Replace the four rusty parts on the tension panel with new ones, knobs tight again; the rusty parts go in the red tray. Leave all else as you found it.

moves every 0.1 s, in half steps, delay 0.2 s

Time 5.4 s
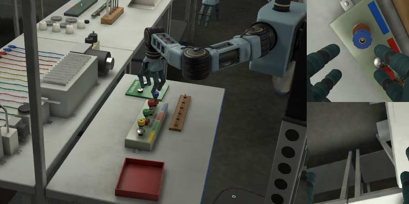C528 R573668786500600500452500412112t519434631i519566631m481566631r481434631e642626817 L507706677500600500569500428039t519527631i519472632m481472632r481529632e542649608

hold
L504498499t500503501
Li500499500m500499500r500501500
hold
hold
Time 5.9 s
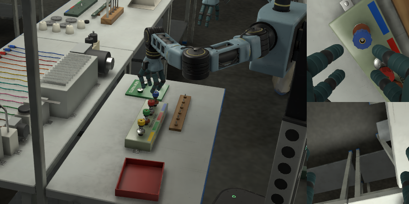C528 R573668786500600500452500412112t519434631i519566631m481566631r481434631e642626817 L507706677500600500569500428034t519525631i519475631m481475631r481525631e542649608

L507514498500510500500
L511532498500520500500
L510544497500526500500
L506544500500526500500t500495500i500506500m500506500r500494500
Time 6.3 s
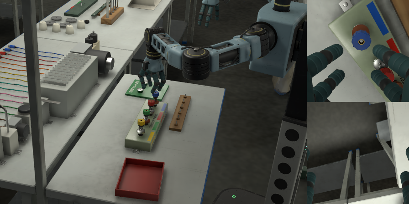C528 R573668786500600500452500412112t519434631i519566631m481566631r481434631e642626817 L508708677500600500566500425035t519525631i519475631m481475631r481525631e543649608

L502530501500520500500i500510500m500510500r500490500
L502516501t500495500i500505500m500505500r500493500
Lt500495500i500501500m500505500r500495500
L503500499500500500500t500499500i500501500m500501500r500499500
